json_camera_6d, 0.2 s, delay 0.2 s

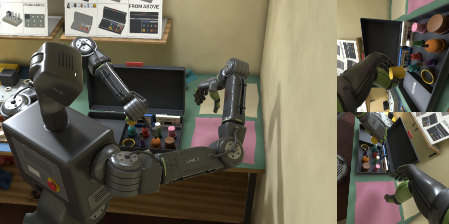R 143 -24 1501, 4 77 64, -74 -41 54, 59, tips 15 10 124, 21 84 125, 4 84 125, -12 85 122, -28 87 109. L -141 14 1569, -52 35 78, -57 54 -62, 35, tips 14 -23 124, 21 -73 125, 4 -73 125, -13 -68 122, -28 -70 109. Base. Camera 1953, -4 -77 -63
{"right": {"position": [0.143, -0.024, 1.501], "rotation": [-0.673, 0.492, -0.552, -0.739, -0.406, 0.539], "gripper": 0.059, "thumb": [0.015, 0.010, 0.124], "index": [0.021, 0.084, 0.125], "middle": [0.004, 0.084, 0.125], "ring": [-0.012, 0.085, 0.122], "little": [-0.028, 0.087, 0.109]}, "left": {"position": [-0.141, 0.014, 1.569], "rotation": [0.637, 0.766, 0.083, -0.570, 0.540, -0.619], "gripper": 0.035, "thumb": [0.014, -0.023, 0.124], "index": [0.021, -0.073, 0.125], "middle": [0.004, -0.073, 0.125], "ring": [-0.013, -0.068, 0.122], "little": [-0.028, -0.070, 0.109]}, "base": [0.000, 0.000, 0.000]}

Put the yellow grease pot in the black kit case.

{"right": {"position": [0.143, -0.024, 1.501], "rotation": [-0.673, 0.492, -0.552, -0.738, -0.406, 0.538], "gripper": 0.059, "thumb": [0.015, 0.010, 0.124], "index": [0.021, 0.084, 0.125], "middle": [0.004, 0.084, 0.125], "ring": [-0.012, 0.084, 0.122], "little": [-0.028, 0.087, 0.109]}, "left": {"position": [-0.144, 0.026, 1.562], "rotation": [0.727, 0.651, 0.220, -0.339, 0.618, -0.709], "gripper": 0.020, "thumb": [0.017, -0.039, 0.121], "index": [0.020, -0.061, 0.123], "middle": [0.004, -0.068, 0.123], "ring": [-0.013, -0.068, 0.122], "little": [-0.027, -0.070, 0.109]}, "base": [0.000, 0.000, 0.000]}
